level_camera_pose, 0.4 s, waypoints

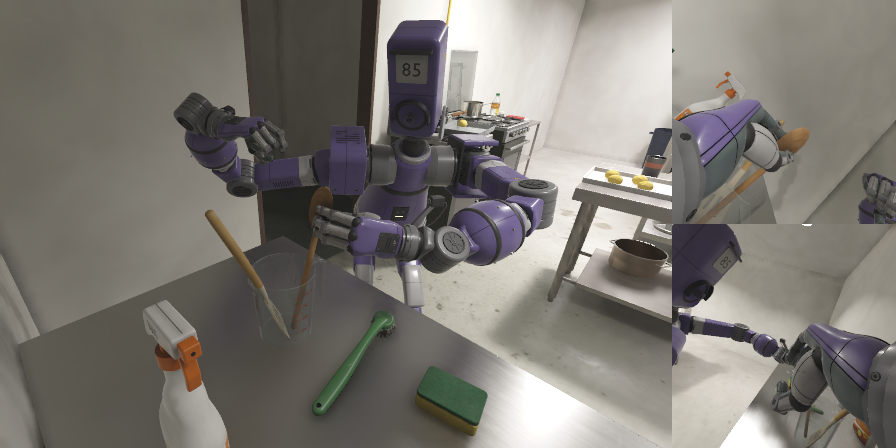R -124 217 761, 64 77 -8, 62 -57 -53, 20, tips 17 22 106, 17 71 107, 6 44 74, -10 40 66. L -16 251 543, -86 -7 51, 47 30 83, 1, tips 16 -37 124, 22 -53 125, 4 -53 125, -12 -53 122. Camera 500, 1 45 90, 100 -2 0
R469554440564577492562443447020t500500500i500500500m500500500r500500500 L496563386414493551547530583001t500500500i500500500m500500500r500500500

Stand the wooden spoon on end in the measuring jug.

L496563386414493551547530583003t500501500i500499500m500499500r500498500
